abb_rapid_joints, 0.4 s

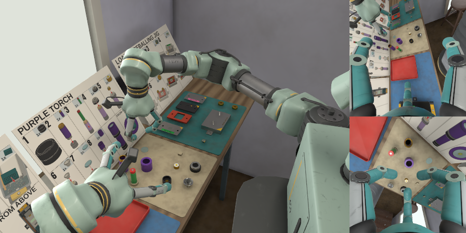R joints 92 42 -76 92 -137 129 -81, 545 -254 172, 6 1 -100, -11 -99 -2, 42, tips 0 -31 134, 24 14 133, -24 14 133. L joints 72 32 -40 110 -105 97 -133, 450 22 282, -3 -80 -60, -100 0 5, 142, tips 0 82 147, 71 -41 147, -71 -41 147. Torso joints 314. Camera 233 420 794, 22 -76 -61, -96 -27 -1
T_ROB_R: MoveAbsJ [92.2,42.4,-75.8,91.6,-136.6,128.7,-80.9], vmax, fine, tool0;
T_ROB_R: g_MoveTo 42.0;
T_ROB_R: Set_thumb [0.0,-30.9,134.1];
T_ROB_R: Set_index [24.3,13.9,132.6];
T_ROB_R: Set_middle [-24.3,13.9,132.6];
T_ROB_L: MoveAbsJ [72.2,32.4,-40.4,109.8,-104.6,97.4,-132.7], vmax, fine, tool0;
T_ROB_L: g_MoveTo 142.1;
T_ROB_L: Set_thumb [0.0,82.0,146.6];
T_ROB_L: Set_index [71.1,-41.0,146.5];
T_ROB_L: Set_middle [-71.1,-41.0,146.5];
Set_torso [314.2];

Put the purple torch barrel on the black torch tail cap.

T_ROB_R: MoveAbsJ [88.7,30.3,-77.7,70.1,-139.1,124.9,-85.7], vmax, fine, tool0;
T_ROB_R: g_MoveTo 41.4;
T_ROB_R: Set_thumb [0.0,-29.7,132.3];
T_ROB_R: Set_index [25.1,14.1,132.9];
T_ROB_R: Set_middle [-25.1,14.1,132.8];
T_ROB_L: MoveAbsJ [72.4,32.3,-40.3,109.9,-104.5,97.5,-132.6], vmax, fine, tool0;
Set_torso [312.8];
